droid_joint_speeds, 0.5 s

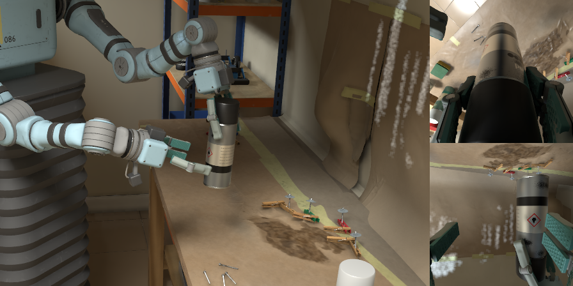R joints 38 -8 63 53 -62 -66, 592 30 281, 49 80 -35, -85 52 -2, 110. L joints 57 -8 68 -5 -105 12, 590 146 323, 35 -3 -94, -12 99 -8, 65. Torso joints 488. Camera 1269 -1003 785, -49 80 -35, 84 54 5

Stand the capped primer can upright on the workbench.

[-0.04, 0.03, 0.11, 0.00, -0.05, 0.05, 0.08, -0.41, 0.51, 0.65, 0.34, -0.24, 0.09, 0.55, 0.000]
